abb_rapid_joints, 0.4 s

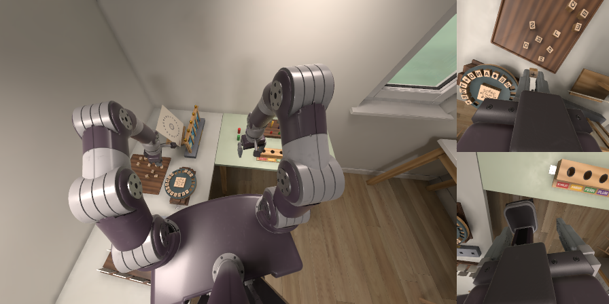R joints 4 6 36 112 0 25 -4, 357 -208 1008, 0 0 -100, 0 -100 0, 94. L joints 4 33 32 91 -26 24 106, 452 255 928, 2 18 -98, 100 -6 1, 16. Torso joints 788. Base. Camera 9 -16 1649, 50 -12 -86, -23 -97 0
T_ROB_R: MoveAbsJ [3.7,6.3,36.3,112.3,-0.1,25.2,-3.6], vmax, fine, tool0;
T_ROB_R: g_MoveTo 94.0;
T_ROB_L: MoveAbsJ [3.9,32.6,32.2,91.0,-25.7,24.3,106.3], vmax, fine, tool0;
T_ROB_L: g_MoveTo 16.0;
Set_torso [788.3];
Set_base [0.0,0.0,0.0];

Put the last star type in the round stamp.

T_ROB_R: MoveAbsJ [3.7,6.4,36.3,112.2,0.0,25.2,-3.7], vmax, fine, tool0;
T_ROB_L: MoveAbsJ [-6.0,29.5,38.4,93.0,-22.8,24.7,134.2], vmax, fine, tool0;
T_ROB_L: g_MoveTo 0.0;
Set_base [0.0,0.2,0.0];
